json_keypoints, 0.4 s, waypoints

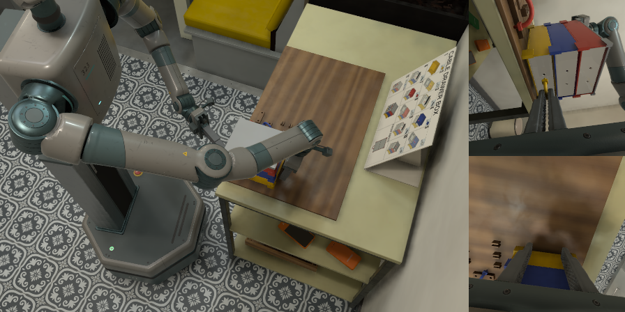R 656 39 51, -19 4 -98, -20 -98 0, 60. L 418 85 41, 75 -67 1, 0 1 100, 6. Base. Camera 684 -700 1439, -14 47 -87, 98 20 -4
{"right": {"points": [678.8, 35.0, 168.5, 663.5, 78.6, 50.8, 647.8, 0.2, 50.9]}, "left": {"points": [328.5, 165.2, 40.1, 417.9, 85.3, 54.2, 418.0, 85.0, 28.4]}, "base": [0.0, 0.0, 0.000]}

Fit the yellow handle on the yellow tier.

{"right": {"points": [673.0, 37.4, 168.9, 657.1, 80.8, 51.1, 642.0, 2.2, 51.4]}, "left": {"points": [340.0, 162.5, 39.0, 430.5, 84.0, 51.2, 430.8, 83.8, 31.2]}, "base": [0.0, -0.1, 0.000]}
